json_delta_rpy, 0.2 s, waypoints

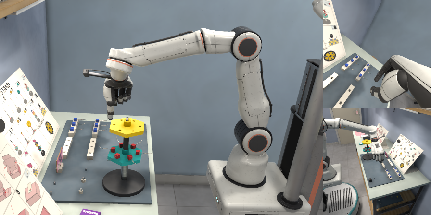R 597 -144 139, 2 -2 -100, 5 -100 2, 8, tips 22 45 176, 22 87 178, 9 62 105, -14 57 94, -30 55 85. Base. Camera 543 1111 721, -11 -91 -40, -99 8 9

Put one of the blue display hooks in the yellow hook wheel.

{"arm": {"position": {"x": 23.1, "y": -21.3, "z": -20.4}, "rotation": {"roll": -0.5, "pitch": 0.5, "yaw": -0.9}, "thumb": {"thumb_x": -0.2, "thumb_y": 0.4, "thumb_z": -0.2}, "index": {"index_x": -0.2, "index_y": 1.6, "index_z": 0.4}, "middle": {"middle_x": -0.1, "middle_y": 0.1, "middle_z": -0.4}, "ring": {"ring_x": -0.2, "ring_y": 0.2, "ring_z": -0.2}, "little": {"little_x": 0.1, "little_y": -0.1, "little_z": -0.4}}, "base": {"forward": 0.0, "left": 0.1, "turn_left": 0.0}}
